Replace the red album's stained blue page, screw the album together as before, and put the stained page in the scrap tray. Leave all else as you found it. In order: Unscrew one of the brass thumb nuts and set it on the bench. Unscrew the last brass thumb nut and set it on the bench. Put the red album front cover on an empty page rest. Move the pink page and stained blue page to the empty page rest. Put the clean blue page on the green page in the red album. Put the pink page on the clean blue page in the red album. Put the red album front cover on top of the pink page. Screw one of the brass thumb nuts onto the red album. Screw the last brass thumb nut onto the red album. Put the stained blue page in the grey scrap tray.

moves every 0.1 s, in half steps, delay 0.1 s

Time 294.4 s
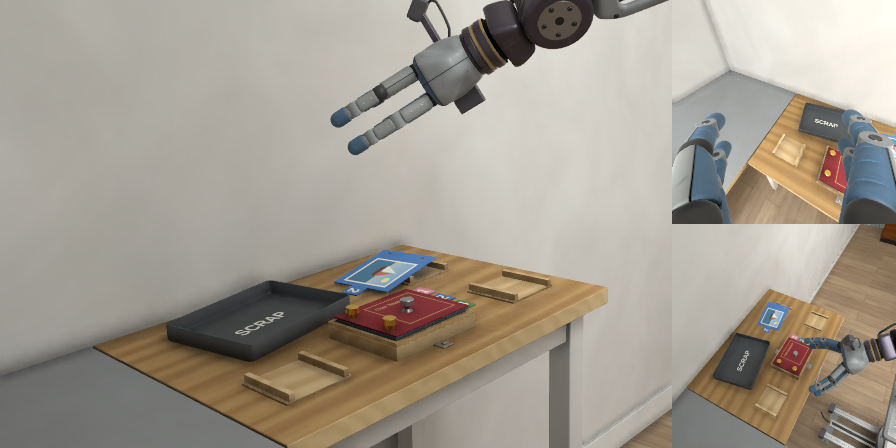C513 R505526504418549529531496595126t518426647i518574647m482574647r482426647e648476467

hold
B505500500
B519500500
B535500500
B547500500
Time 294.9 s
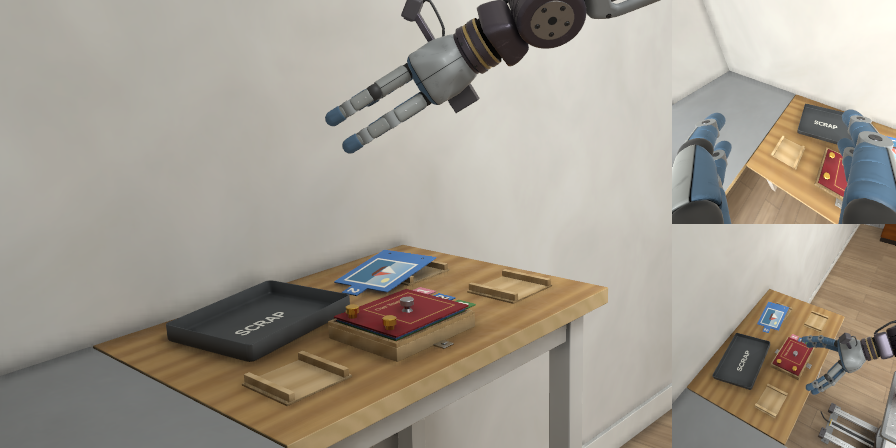C513 R502526507418549529531496595126t518426647i518574647m482574647r482426647e646476469

B548500500
B539500501
B522500501
hold
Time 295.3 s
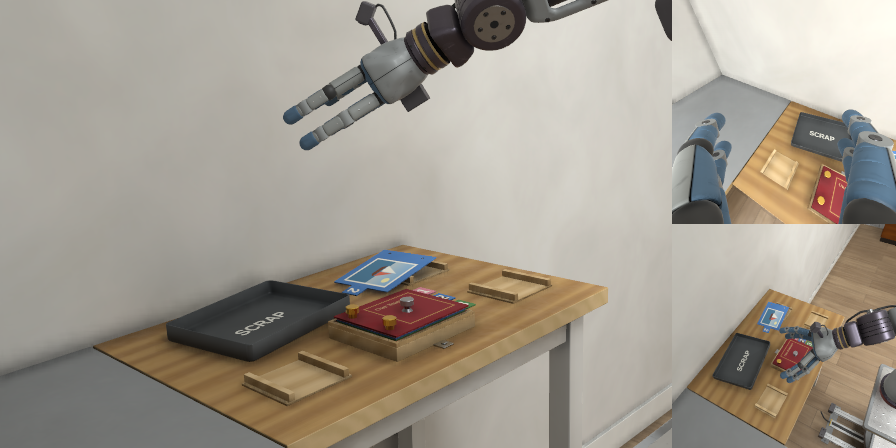C513 R490526520418549529531496595126t518426647i518574647m482574647r482426647e633476482

hold
hold
hold
hold
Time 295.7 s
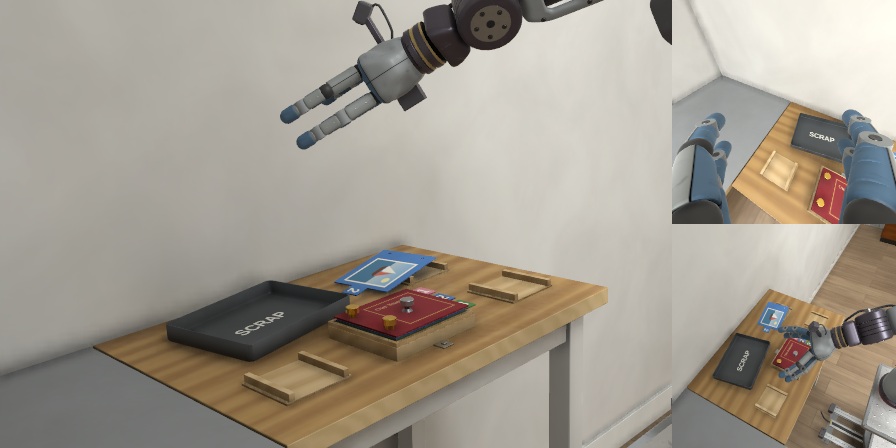C513 R490526520418549529531496595126t518426647i518574647m482574647r482426647e632476483

R501504503502500497500
R511528513513494482500t500504500i500496500m500496500r500504500
R521554527525488466500t500507500i500493500m500493500r500507500
R527568536532484456500t500510500i500491500m500491500r500509500
R526570537531482453500t500510500i500490500m500490500r500510500
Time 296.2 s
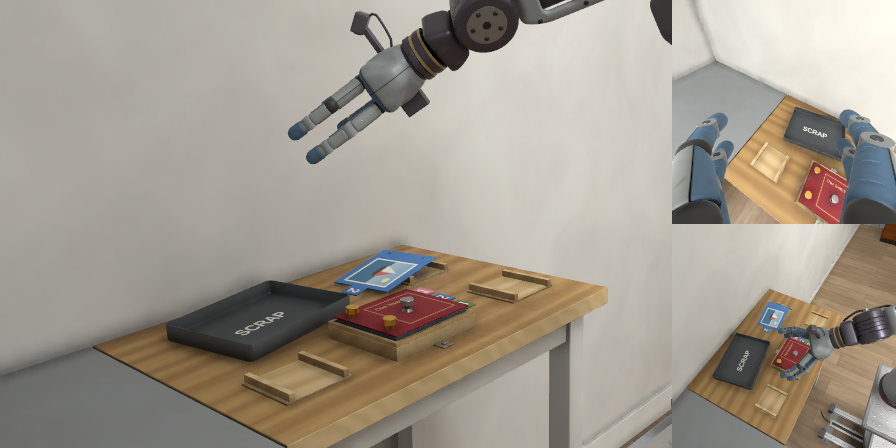C513 R493534524424558531524480595120t518432647i518568647m482568647r482432647e629475484

R526570537526478450500t500508500i500490500m500490500r500510500
R526570537521476450500t500506500i500490500m500490500r500510500
R527570536518474452500t500505500i500489500m500489500r500511500
R526572537515472453500t500506500i500489500m500489500r500511500
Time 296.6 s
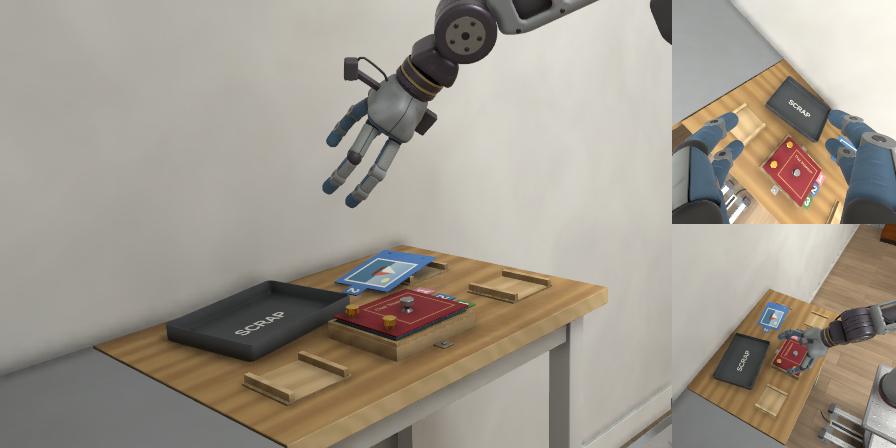C513 R498547531440573532502461592099t518442647i518557647m482557647r482443647e623475485

R525572536510468452500t500507500i500489500m500489500r500511500
R524576538504466451500t500508500i500489500m500489500r500511500
R525582536499464452500t500508500i500489500m500489500r500511500
R523590535494462452500t500508500i500489500m500489500r500511500
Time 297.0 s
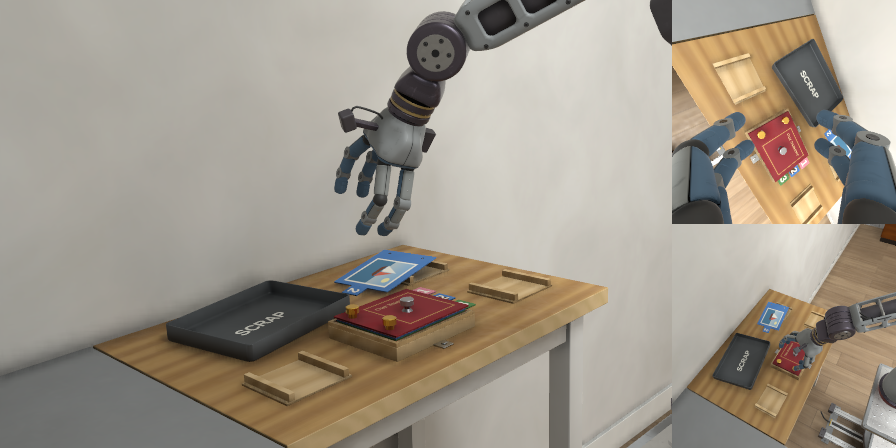C513 R504562538460588528469459586077t518450647i518543647m482543647r482457647e612475489

R520596533488460455500t500508500i500489500m500489500r500511500
R518600532484460457500t500508500i500489500m500489500r500511500
R518602532477458460500t500509500i500494500m500494500r500506500
R516596528476460466500t500510499i500496499m500496499r500504499
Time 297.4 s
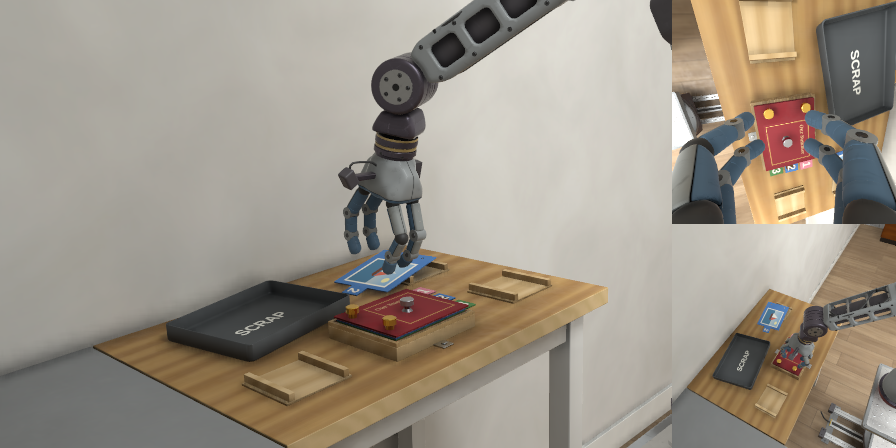C513 R509582545485598513436480574053t518461647i518530647m482530647r482470647e594478498

R510562518482474480500t500507500
R504522505t500506498i500488497m500488497r500512497
Rt500501500i500499500m500499500r500501500
R500500500t500503500i500502501m500502501r500498501
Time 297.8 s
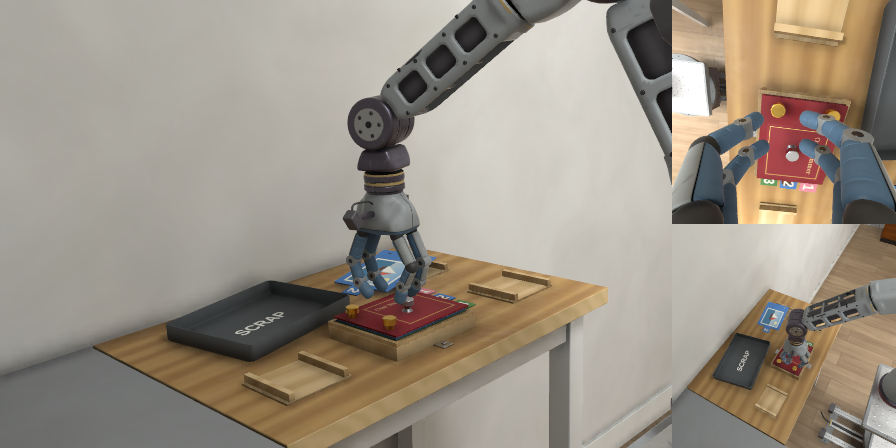C513 R512595548500600499421500562037t518471646i518524646m482524646r482476646e582483508

R502504501
R506524499
R512546496
R510550495
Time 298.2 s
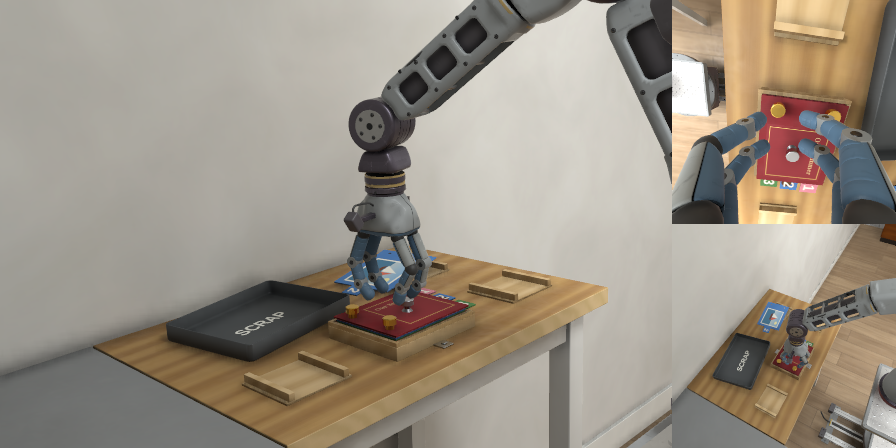C513 R512597548500600500422500562036t518474646i518525647m482525647r482475647e581484508

R507538497
R501520498
R500508500
hold
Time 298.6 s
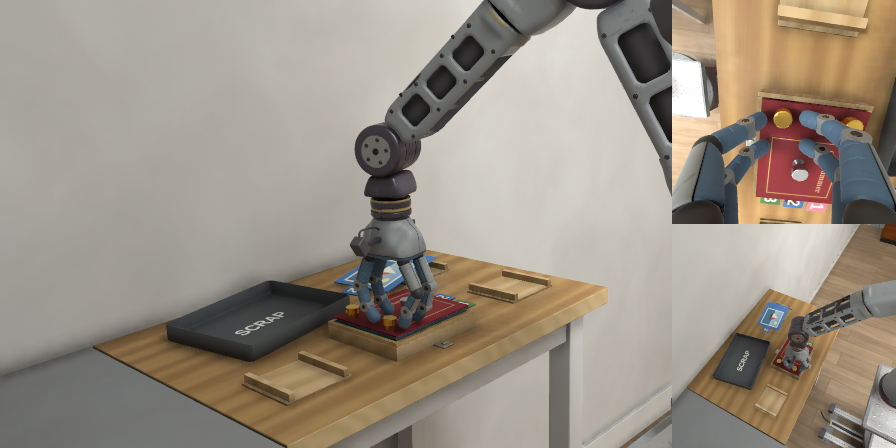C513 R514605548500600500422500562036t518474646i518525647m482525647r482475647e579485509

Rt500501500i500498500m500498500r500502500
Rt500504500i500494500m500494500r500506500
Rt500508500i500491500m500491500r500509500
Rt500510500i500490500m500490500r500510500
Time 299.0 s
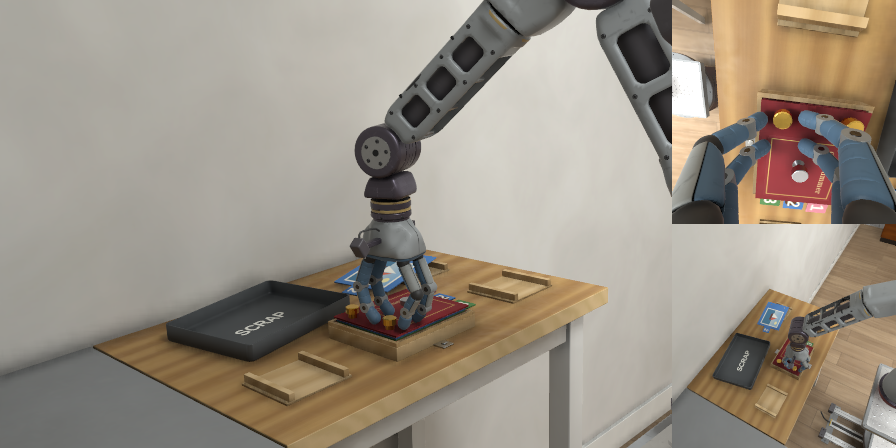C513 R513605548500600500422500562032t518475646i518523647m482523647r482477647e579485510

Rt500504501i500494500m500494500r500506500
Rt500499500i500498499m500498499r500502499
Rt500510496i500485494m500486494r500514494
Rt500521490i500472485m500473486r500527486
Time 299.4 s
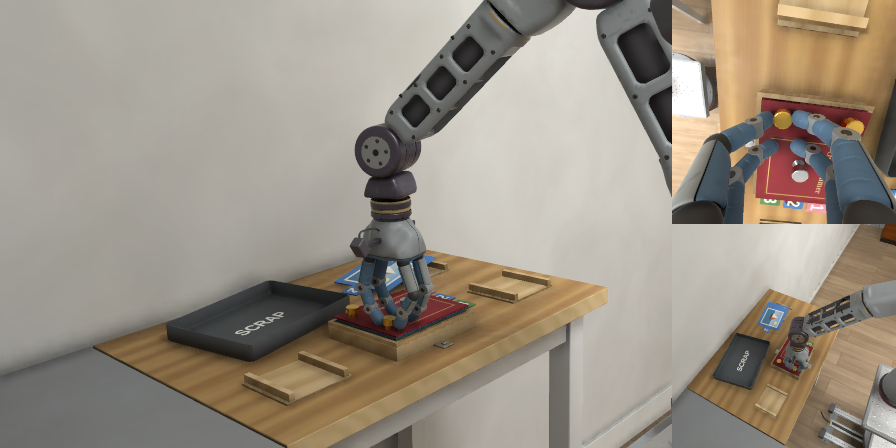C513 R513605548500600500422500562019t518481647i518516647m482515647r482485647e579485510

Rt500526487i500464479m500468481r500532481
Rt500523488i500466480m500477485r500523485
Rt500523489i500466481m500477486r500523486
R500498500i500467482m500478487r500522487
Rt500522490m500479488r500521488
Ri500468483
Rt500521490i500469483
Ri500469484m500480489r500520489
R500498500t500521491i500470484
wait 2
R493498503500450500500t500519491i500471485m500482490r500518490
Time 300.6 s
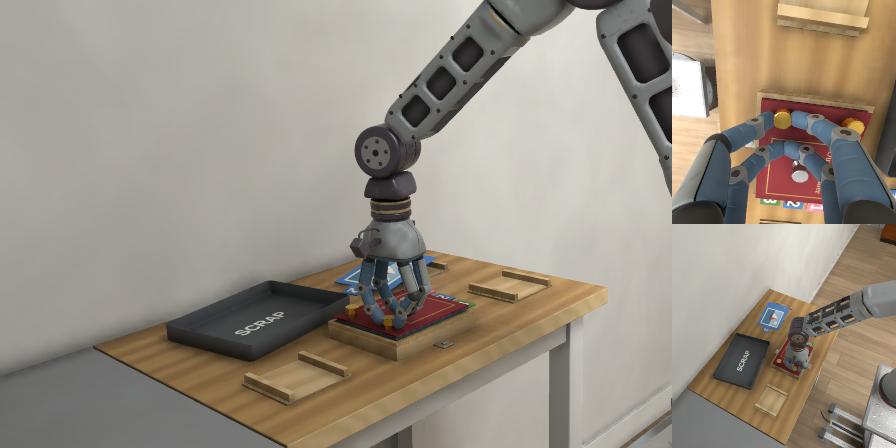C513 R514605548500600500422500562015t518484646i518514646m482505643r482495643e579485510

R487498506500400500500i500472486m500483491r500517491
R481498505500376500500t500518492i500473487r500516491
R480498502499374502500m500484491
R482498496499374502500i500474487m500484492r500516492
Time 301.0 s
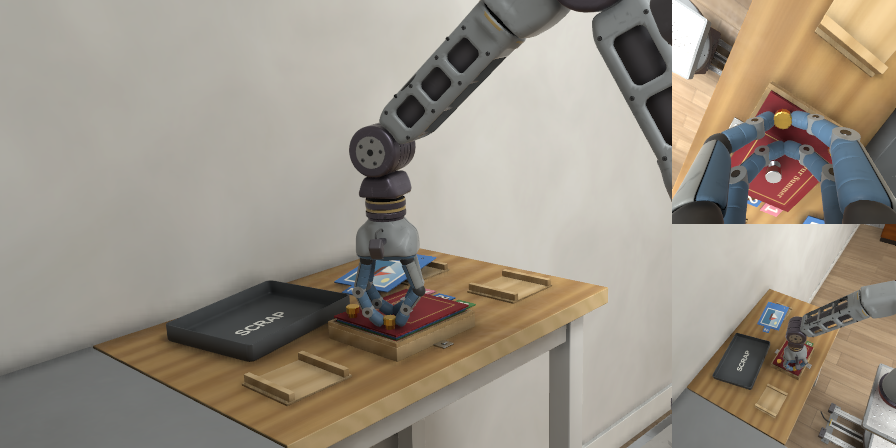C513 R511605549500600500401500512015t518484646i518515646m482505643r482495643e577486510

R484498492499374502500t500517492
R484498488500372500500m500485492r500515492
R487500487500372500500
R491500485500374500500
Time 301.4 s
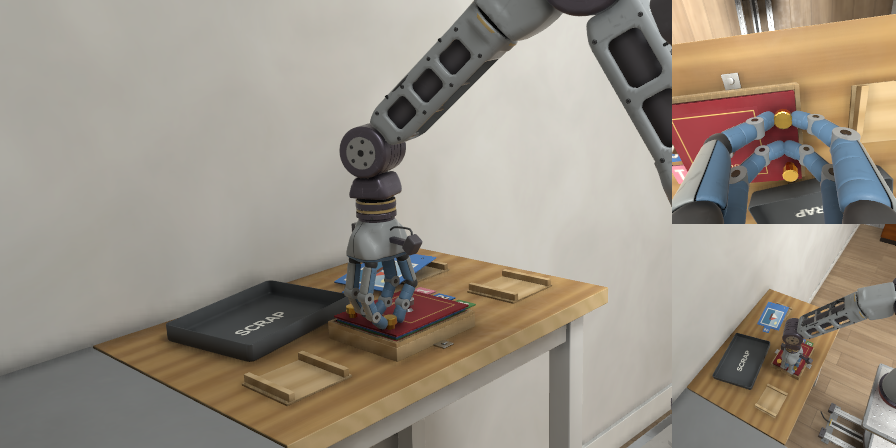C513 R508605547500600500429500430015t519484646i518515646m482505643r482495643e575487510

R494500482499374502500
R500498481499374502500
R504498482500372500500
R508498484500372500500
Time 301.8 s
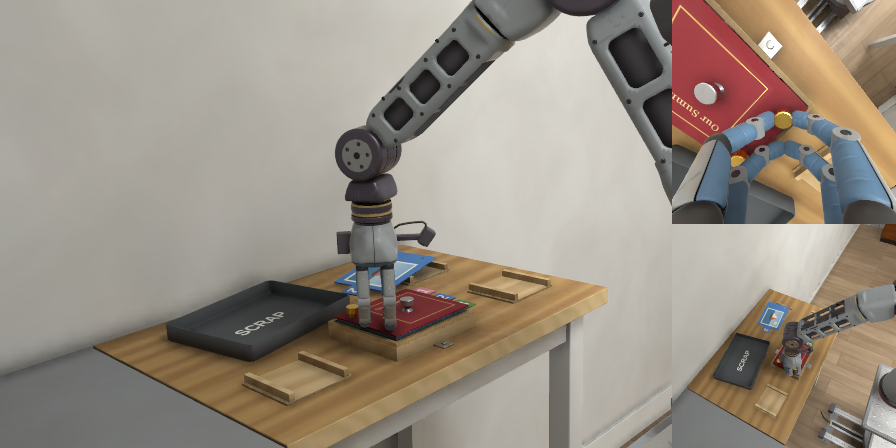C513 R506605544500600500509500400015t519484646i518515646m482505643r482495643e575486509

R511498486500382500500t500513495i500480491m500488494r500511494
R508498491500424500500t500504498i500493497m500496498r500504498
R504500498500468500500t500499500i500500501m500501500r500499500
R500500500i500501500
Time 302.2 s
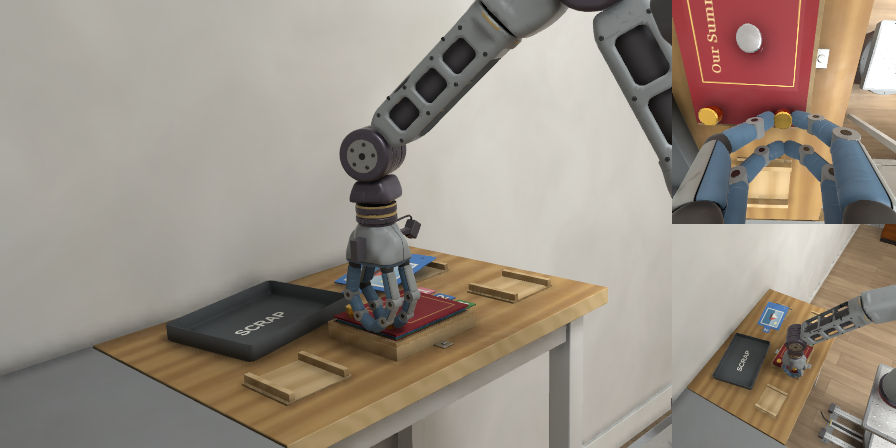C513 R508605541500600500576500435016t519483646i518515646m482506643r482494643e576485507

hold
Rt500499500i500500499m500501500r500499500
Rt500497500i500502499m500502500r500498500
Rt500494500i500506499m500509501r500491501
Ri500505500m500512502r500488502
